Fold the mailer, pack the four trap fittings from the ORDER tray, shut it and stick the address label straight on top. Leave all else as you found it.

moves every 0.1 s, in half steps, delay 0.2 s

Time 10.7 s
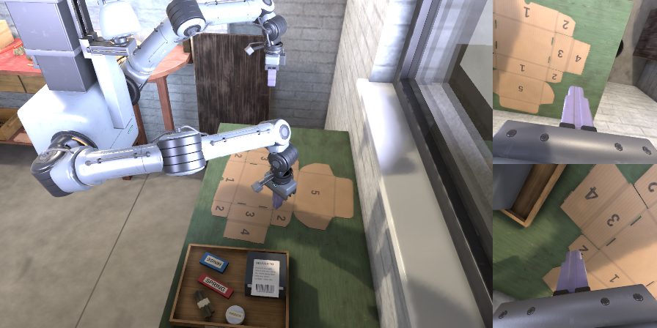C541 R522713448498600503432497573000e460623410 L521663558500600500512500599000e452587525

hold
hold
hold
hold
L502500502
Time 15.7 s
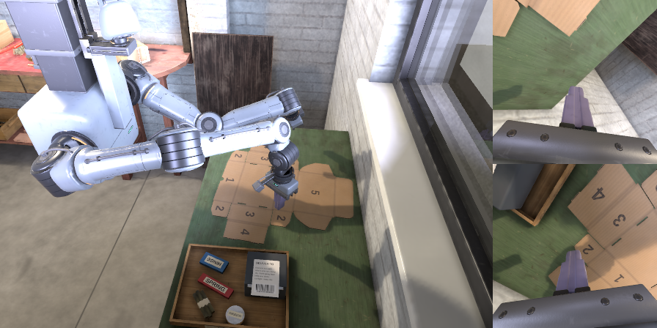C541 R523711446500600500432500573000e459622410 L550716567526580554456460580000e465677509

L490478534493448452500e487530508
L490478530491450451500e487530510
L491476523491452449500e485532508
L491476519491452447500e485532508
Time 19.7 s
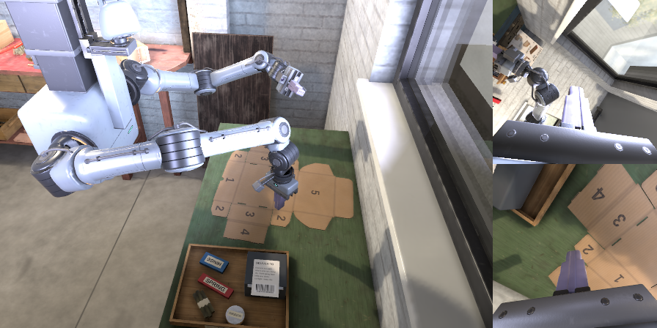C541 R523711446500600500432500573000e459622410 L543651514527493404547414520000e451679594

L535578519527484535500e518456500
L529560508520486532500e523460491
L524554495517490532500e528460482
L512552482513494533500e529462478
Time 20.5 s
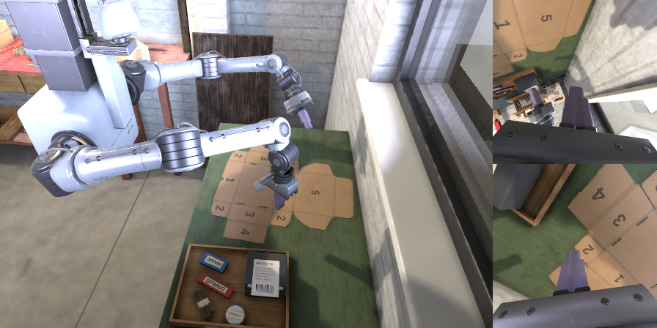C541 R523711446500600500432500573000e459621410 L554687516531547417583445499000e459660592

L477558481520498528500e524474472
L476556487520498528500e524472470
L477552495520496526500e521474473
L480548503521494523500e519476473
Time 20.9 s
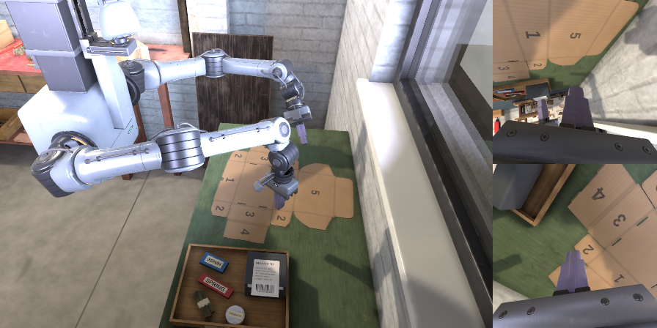C541 R523711446500600500432500573000e459622410 L550700510519564425594466494000e465654586

L481542511523494523500e518472469
L484536516523492521500e512470470
L487530522523490517500e511472478
L492526527522490515500e511470476
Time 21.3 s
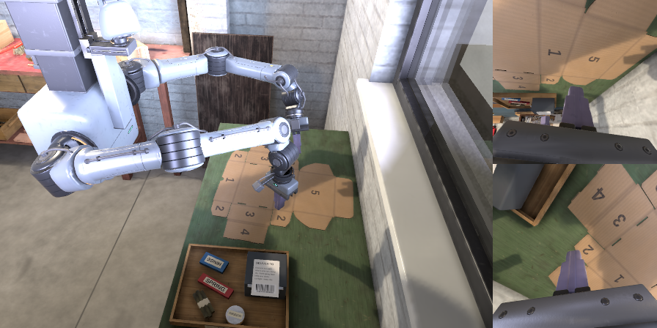C541 R523711446500600500432500573000e459622410 L545711511508578437599485494000e469649580

L492524531522490515500e510474472
L494516533522488513500e509478475
L497512535522488511500e507474481
L497508537521488509500e506472483
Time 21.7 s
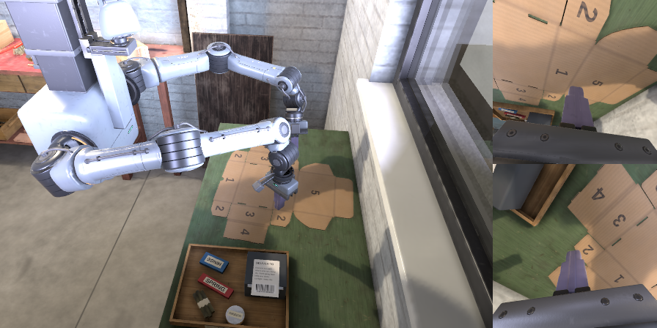C541 R523711446500600500432500573000e459622410 L543717517502588452600498501000e471643574

L500504540519488507500e504474485
L501500540519488505500e504478483
L501498540519486505500e503480481
L501496538517486506500e503482481
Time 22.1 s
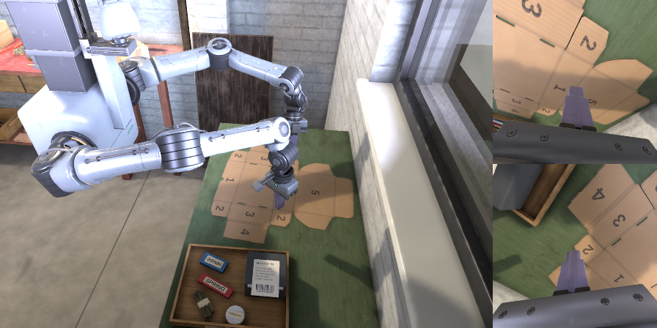C541 R523711446500600500432500573000e459621410 L542719525500594466599504511000e472637570

L503492538517488504500e502482486
L503490538516488502500e500480488
L505490534514488502500e500480488
L502490532514490502500e500484488
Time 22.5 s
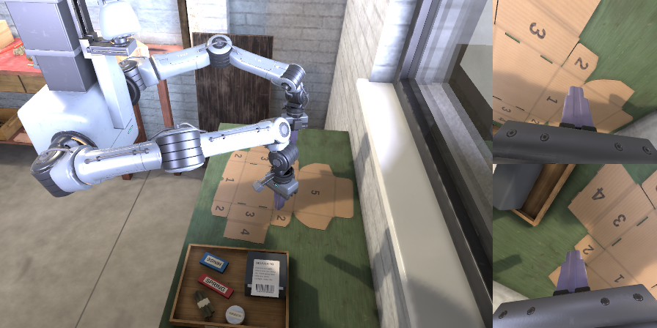C541 R523711446500600500432500573000e459622410 L543718534499598479598506521000e473633567

L504488530512490500500e501486490
L504488528512490500500e500486488
L504488526510492501500e500486488
L503490524508494501500
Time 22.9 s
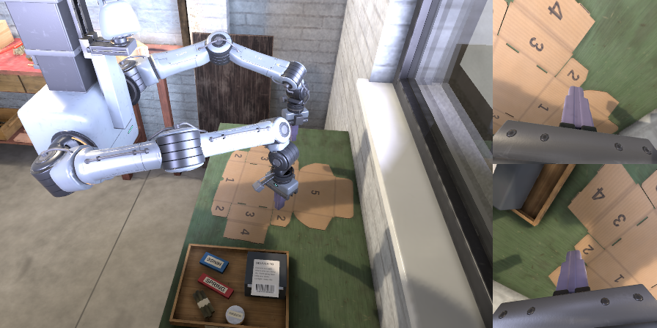C541 R523711446500600500432500573000e459622410 L544715541499599489595504530000e473629565

L503490522508494499500
L502490516506494499500
L502492514506494499500
L502494512
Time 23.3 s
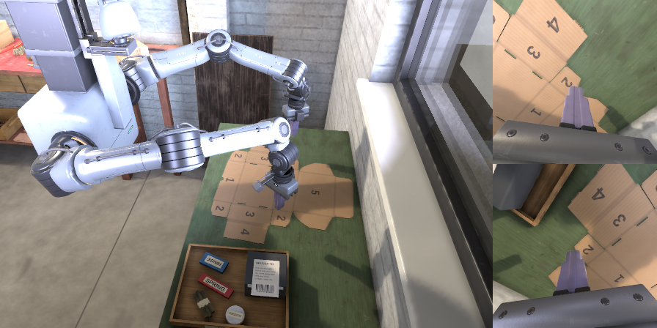C541 R523711446500600500432500573000e459622410 L545713546500600496593502536000e473627563

L501496508504498499500
L501498506
hold
hold
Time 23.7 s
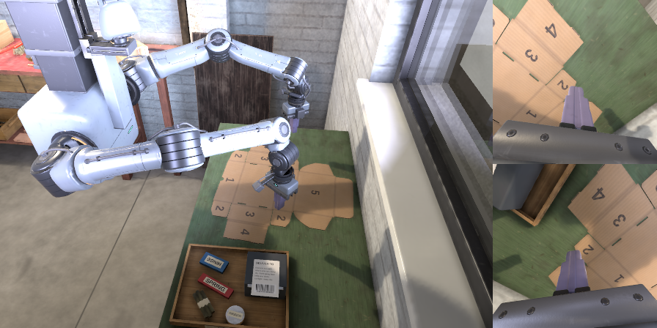C541 R523711446500600500432500573000e459622410 L545711549500600500592500539000e472626563

R500508500 L500508500
R500552500 L500552500
R500598500 L498598500500498502500
R496620503498502502500 L496620501
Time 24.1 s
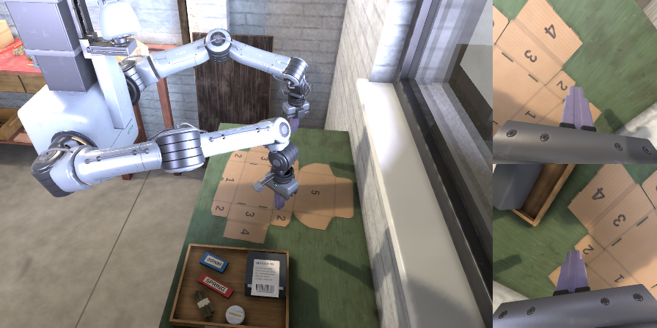C541 R523712446500600500432500573000e459622410 L545712549500600500592500539000e473626563

R500614502 L500614500e511580490
R502584502 L500582502e507564495
R500550500 L500552500e503536495
R500530500 L504530499
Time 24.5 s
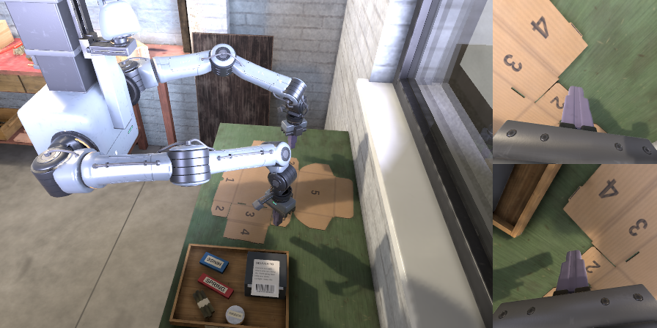C541 R523735446499600500432500574000e462637413 L545735549499600500592501539000e475641561

R500520498 L500520500
R502510500 L500508500
R502504500 L500504500
hold
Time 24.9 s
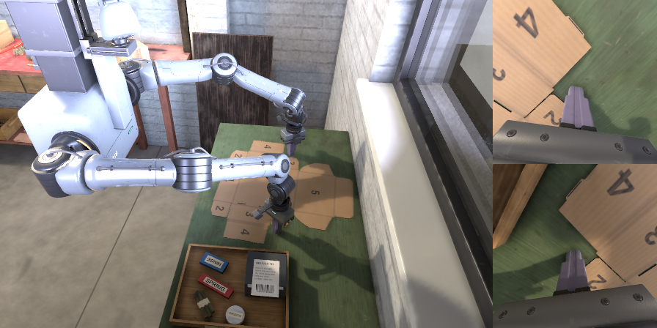C541 R523744446499600499432500573000e463643414 L545744549499600500592500540000e476647560

hold
R504504512 L498504486
R505502524 L496502474
R503496522 L496498474498502500500
R502490512 L498490482
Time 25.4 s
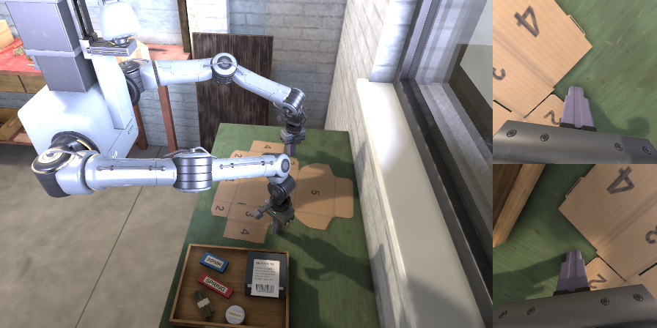C541 R523744447499600499432500574000e463643415 L545744548500600501592500540000e476647560

R502478514e500482502 L498476482
R503466522e499472506 L497466478
R506454531 L496456468
R507458533 L495458466
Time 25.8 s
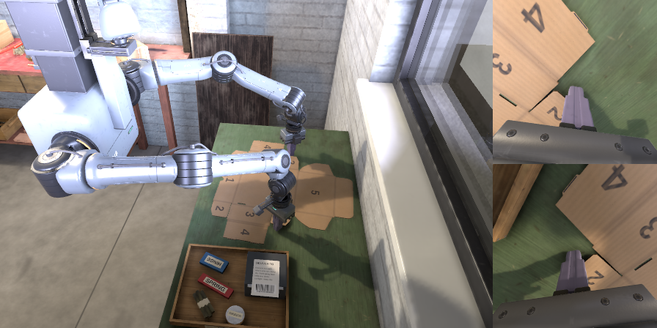C541 R523741448499600498433501574000e463642417 L544740547500600501592500540000e476645560

R499510504 L501510496
R492564471 L506564527
R492556485 L500556512
R500508518504500497500 L496508482496500501500
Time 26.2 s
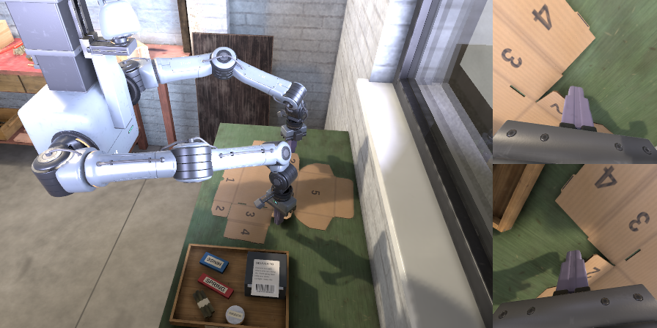C541 R524738448499600498432501574000e463638418 L545738547500600501592500539000e475642560

R514460541516500496500 L497460464486500502500
R514436555527500494500 L493436448475500506500
R514438571527498494500 L488440431473502506500
R514458575522498495500 L485460423476502503500
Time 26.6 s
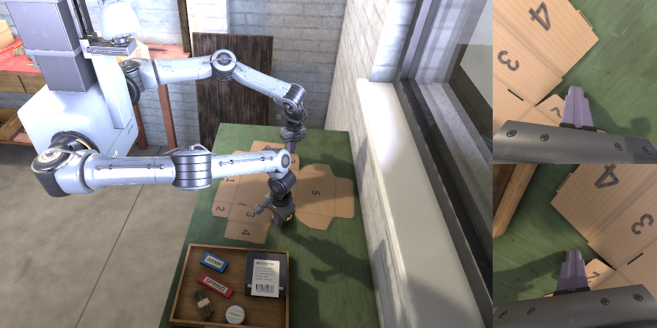C541 R524737450501600505433497574000e463640414 L544737545498600494592504540000e475645561

R512484571514500496500e502500528 L482484430486500504500
R516502571510500497500e503508548 L485502431492500503500
R515524567506500499500e504528560 L486524431494500501500
R512540559504500499500 L486542441496500501500
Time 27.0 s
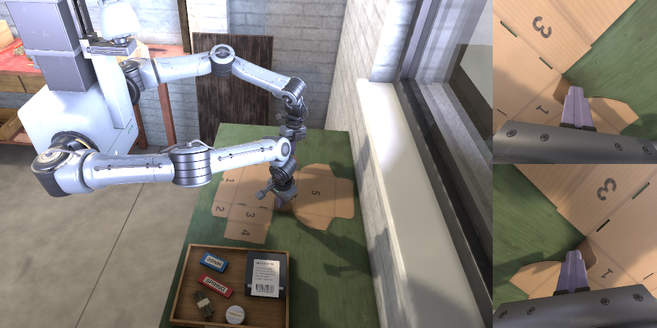C541 R527730466504598519432489572000e463637414 L541730529495598481592512538000e475641563

R506550544 L488548457496500501500
R506548527 L494548473
R504536514 L498534486
R501518504 L499520494
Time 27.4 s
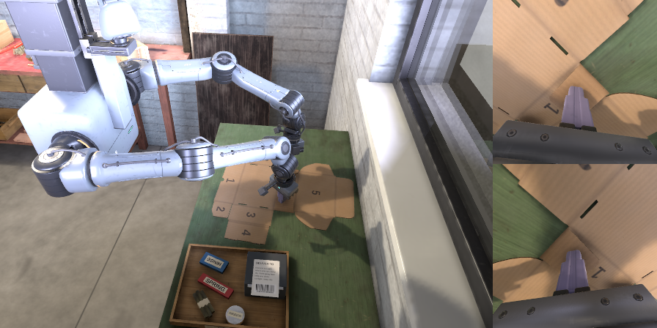C541 R530739478504598521432487572000e463645427 L538739517495597478592513537000e476646560

R500510502 L500510498500500500500
R500506502 L500504498
R501482504 L499480496
R501450506 L499448494e495464509
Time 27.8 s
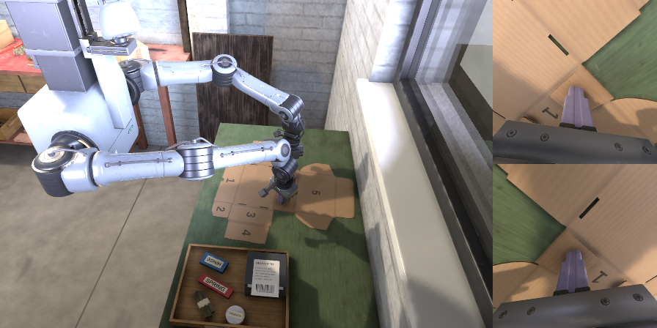C541 R530741478504598521432487572000e462649431 L538741516495597478592514538000e476648558

R505414505 L501414496
R496400503 L494400499
R453432498496500503500 L459430522504500499500
R408470488492500503500 L420470547510500499500
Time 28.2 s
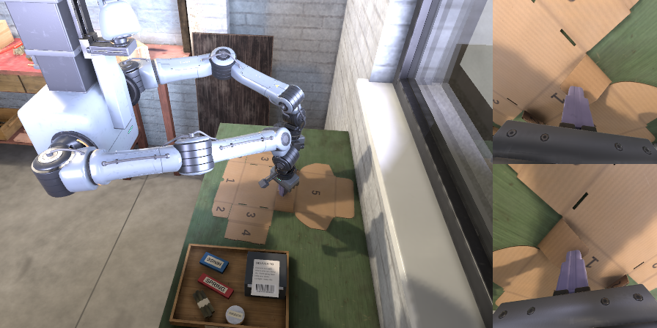C541 R530728480505598521432488572000e462642430 L538728515495597478592513538000e475642560

R384502480490500503500 L402504566512500498500e456488605
R385520469488500502500 L407522573512500498500e453496595
R389534459488500504500 L416534582512500498500e449506588
R392542450488500504500e492504441 L421542588510500499500e448512576
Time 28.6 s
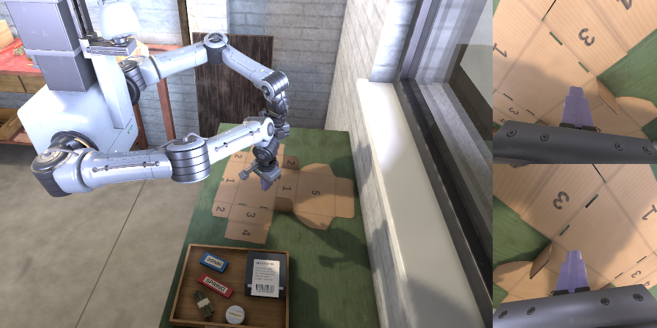C541 R511723476504599515432491573000e462633414 L521723526497599485592509539000e468635578

R394546446488500504500e491508449 L425544589510500499500
R396544448489500506500e492514455 L427542589512500498500
R396544448489500506500e493516461 L426542591512500500500
R400542449488500504500e492514473 L429540586512500500500
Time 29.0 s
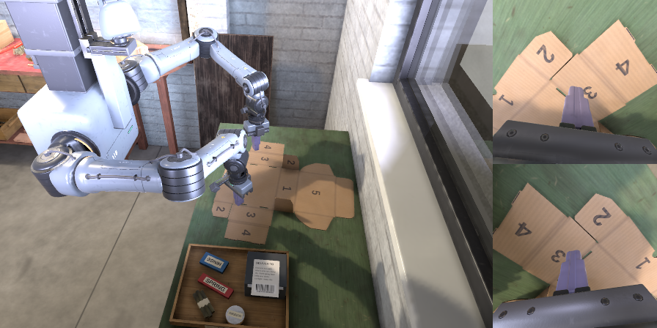C541 R487731466502600507432496574000e460633400 L504731546499600493592504539000e457637597

R437526468e496510482 L455526555508502499500
R478508489496500503500 L484510518
hold
hold
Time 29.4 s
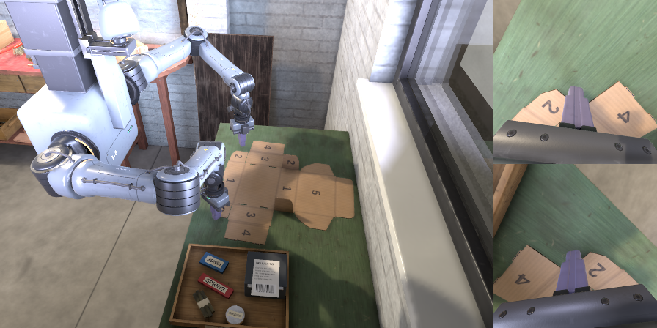C541 R469738457500600500432500574000e458636392 L491738560500600500592501539000e445641608

R502516500 L497514496500498500500
R506528499500498500500 L501528492
R506526499 L501526494
R504518501 L499518494
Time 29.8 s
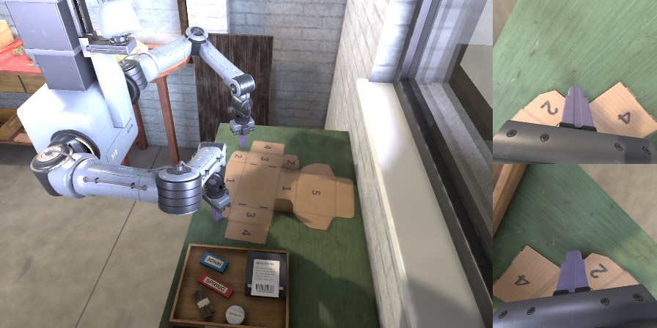C541 R471741457499600499432500574000e459637393 L492740560500600500592500540000e445640608

R506508511 L498510488
R504502518 L497502480
R502496514 L498496482
R502488514 L498488482
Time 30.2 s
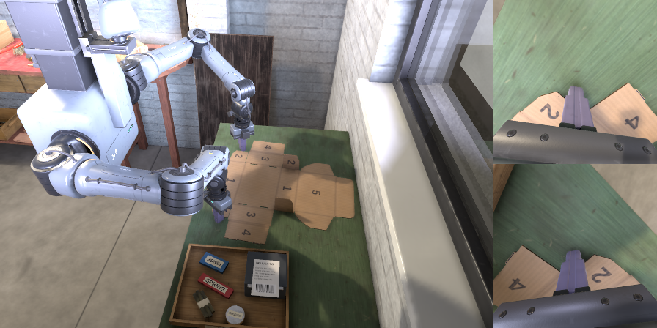C541 R471744458499600499432500573000e459640395 L492744559500600501592500540000e447642607

R504476518 L498476482496500501500
R505466524 L497466480
R507454533 L496456470
R507456535 L496458468
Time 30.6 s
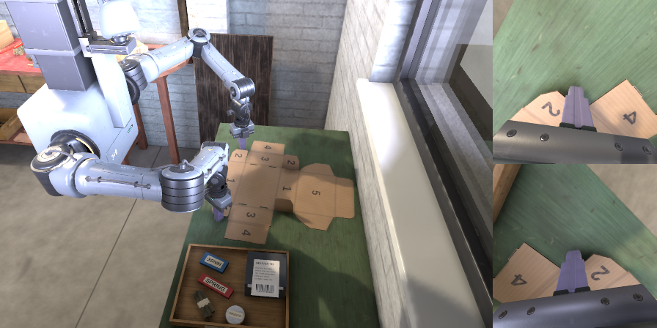C541 R472740459499600497432501573000e460638396 L492740557500600502591499541000e448641606

R501508506e497502492 L501510496
R494564471e494532473 L506564529
R496554486 L502554514e500520500
R502506518504500497500 L496506482496500501500
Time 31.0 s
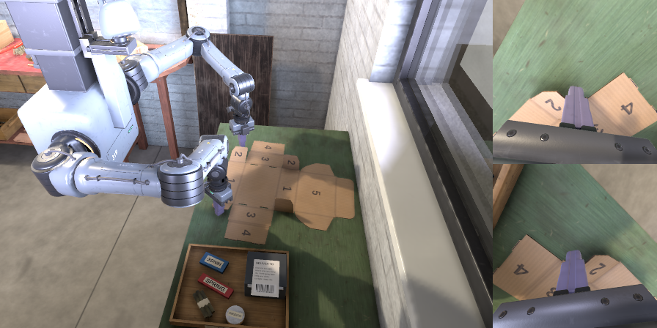C541 R472738459499600498432501573000e459635397 L492738557500600501592500540000e447640606

R511462539516500496500 L497460464486500502500
R512438555527500494500 L493438447475500506500
R516438571529500494500 L488442431470502504500
R516460574524500495500 L488462425476502503500
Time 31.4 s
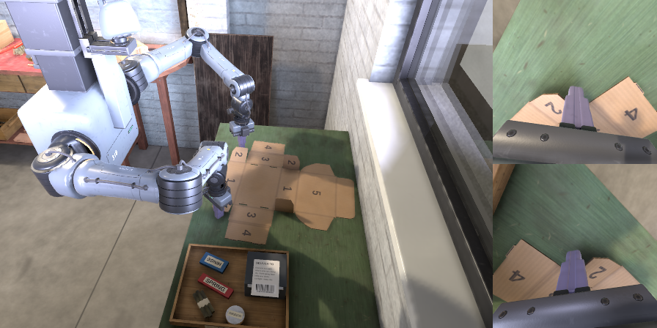C541 R472737461500600505432497573000e459637394 L491737555498600495591504541000e446641607

R514484569514500496500 L484482429486500504500
R514502571508500499500 L486502429492500501500e527496476
R514524569506500499500 L487524433494500501500
R512538559506500497500e513526551 L488540441494500501500
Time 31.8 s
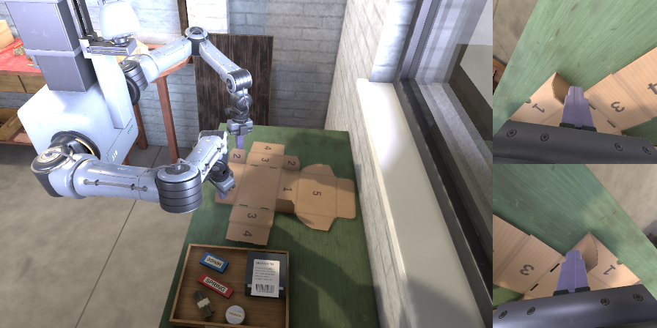C541 R475730477504598519432489572000e459636394 L488730539496598481591512539000e446640608

R508548541e510526541 L490550457
R506548525 L494548473
R502534514 L498534486
R501520506 L499520496
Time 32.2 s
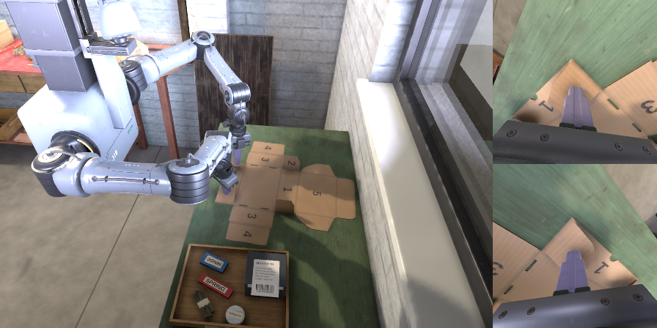C541 R478739488504598521431487572000e462642405 L486738528495597478591513538000e452643602

L500508500
R501506504 L500502500
R501482506 L500478498
R501450508502500500500 L499446496
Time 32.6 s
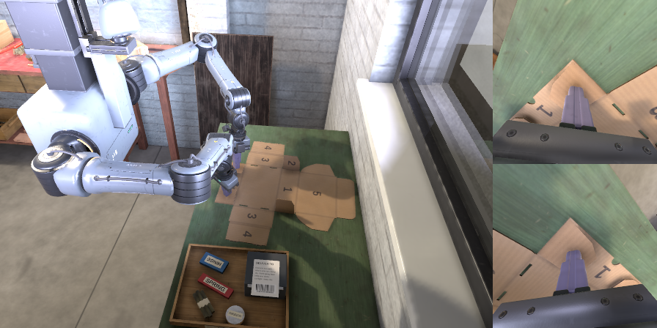C541 R478741489504598521431488572000e462644408 L486741527495597478591513538000e454644600

R503416506 L499414496
R497402506500496500500e494438497 L505402491500502500511
R471436522492478499500e496444533 L536438483506516497500
R445482538484458498500 L569484476511532494540e555470432
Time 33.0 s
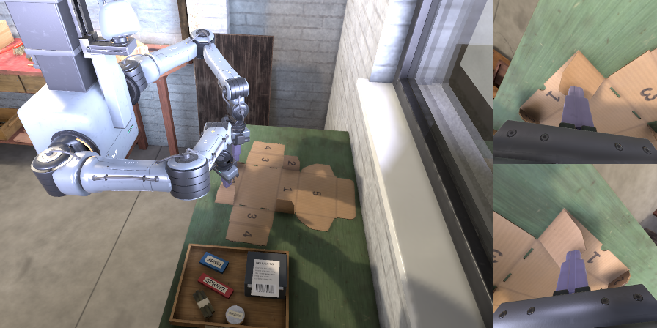C541 R478728490504597522431487571000e462639407 L486728526495597478592513538000e453640602

R439524543480448499500 L581520473513538494540e565480414
R451548541480446499500 L583538472513540492540
R473570536480448499500 L581548473513540492540
R494576527482452498500 L581550473513540492540
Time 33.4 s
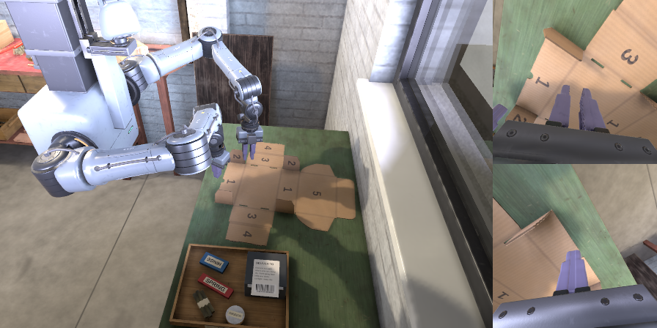C541 R468726498500599510412495547000e462631419 L500726521495599487598507517026e462634590

R502548514490470499500 L583550472513540492536
R501514504496490499500 L575548474513536492500
L546528482507522493500
R500500502 L516512496
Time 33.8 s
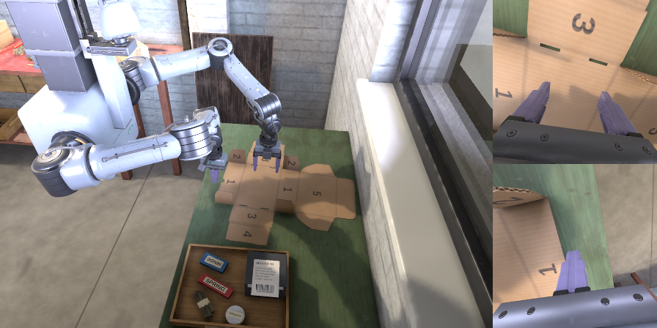C541 R466738503499600500402499521000e460635438 L518736515498600498599502487083e473637568

R501500504502500500500
hold
L500500498500500500500
hold
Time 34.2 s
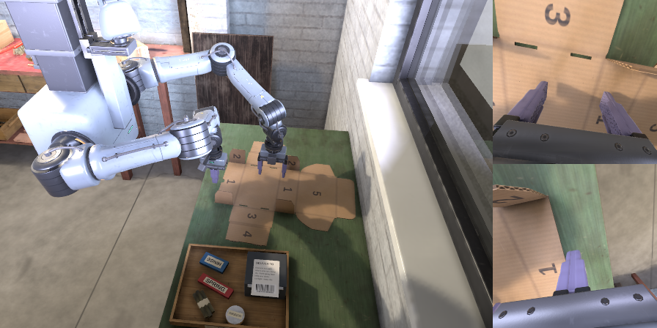C541 R466738503500600500402500520000e460635438 L522738513500600500598500480084e475639561

R502508498 L500508502
R505522491 L500522502
R507528491 L498532500
R507524491 L498532498
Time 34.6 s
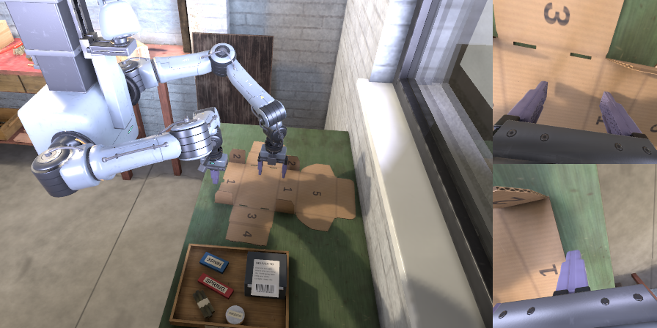C541 R466740503500600500402500520000e460636438 L522740513500600500598500480084e475639561

R509514495 L500522500e501506496
R517506494e500498500
R519500493e500490498 L500522502
R518494496
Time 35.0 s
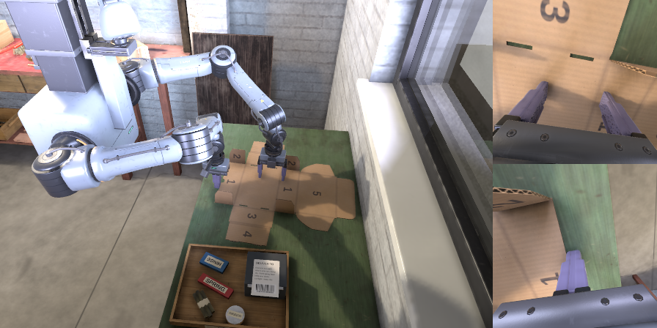C541 R467744502499600500402499520000e461639437 L522743513500600500598500480083e475641560

R520484495
R522470495
R529458494 L496522501
R537448493
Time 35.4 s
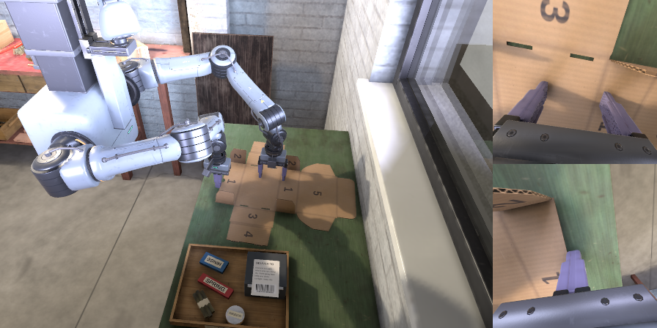C541 R469742501498600500402498520000e461637437 L522743513500600500598500481083e475640560

R522476497
R486538504
R478560505
R504528499
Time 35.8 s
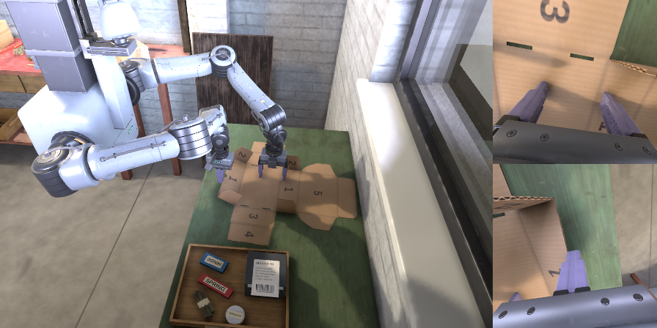C541 R470737501498600500402498520000e460633435 L522743513500600500598500481084e475640560

R525480492e499480494
R537444491e497456490
R553430489
R567440485
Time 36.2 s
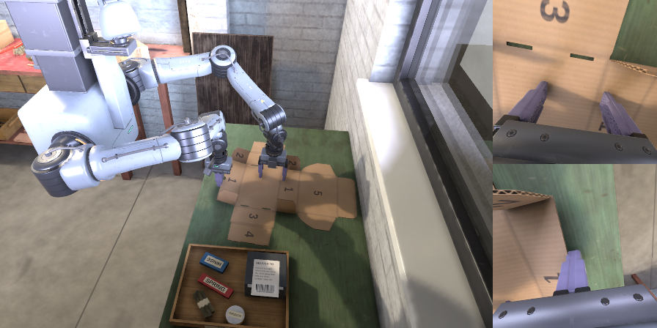C541 R470739501498600500402498520000e461636437 L522743513500600500598500481084e475640560

R569462485
R559492486
R539514489
R517524494
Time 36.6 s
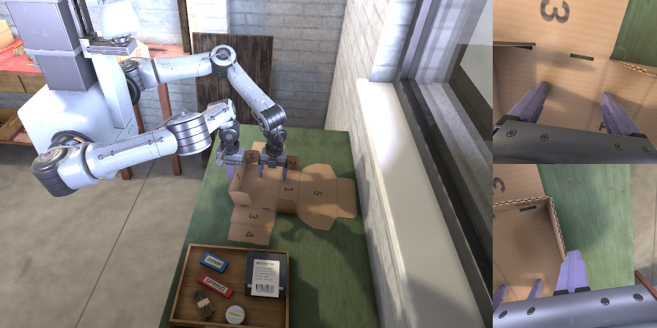C541 R483728499499600500402499520000e460629434 L522743513500600500598500481084e475640560

R503526495
R498526498
R498522498
hold
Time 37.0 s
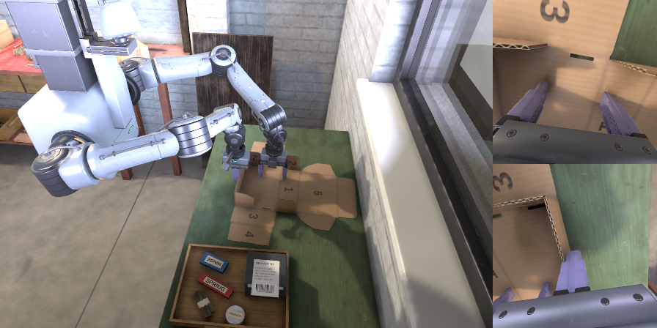C541 R487732498500600500402500520000e460631435 L522743513500600500598500481084e475640560

hold
L510492501
L530466498
L556458496
L570470498
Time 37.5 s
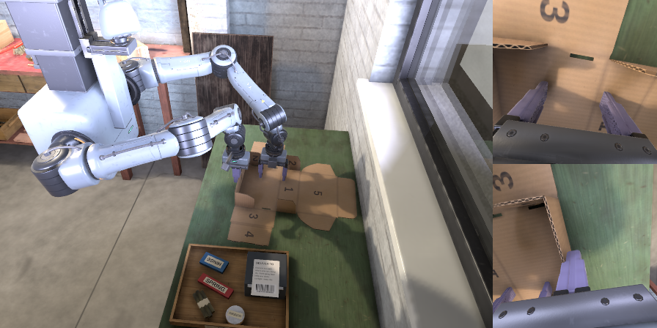C541 R487732498501600500402501520000e460632435 L523742513499600500598501481084e476640559

L570484513
L561490530
L538496557
L514500569
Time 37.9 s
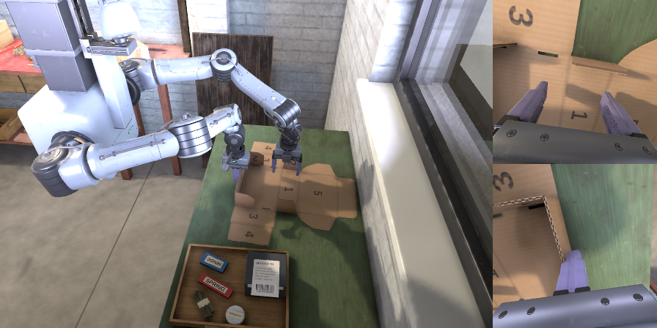C541 R487732498501600500402501520000e460632435 L537735513499600500598501480084e477639548

L491498550
L476492519
L473480506
L469474506
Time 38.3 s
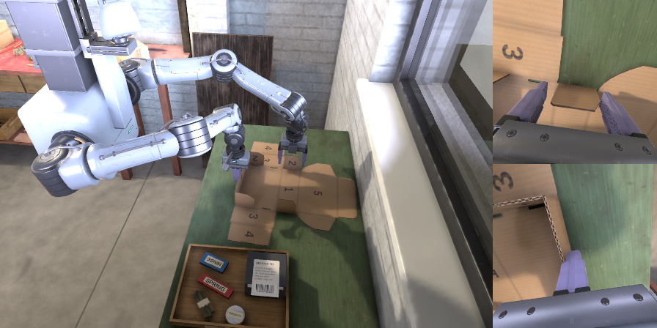C541 R487732498501600500402501520000e460632435 L542735525500600500598500480084e477640552

L461474507
L453476509
L443482510
L439490510e482478543
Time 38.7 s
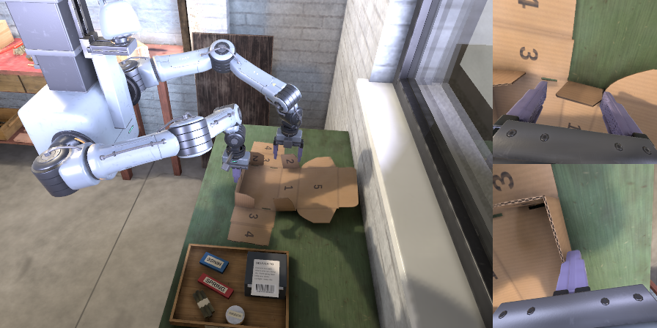C541 R487732498501600500402501520000e460632435 L537728526502600499598498480085e475634561

L437498511
L437506513
L441514512
L447520509
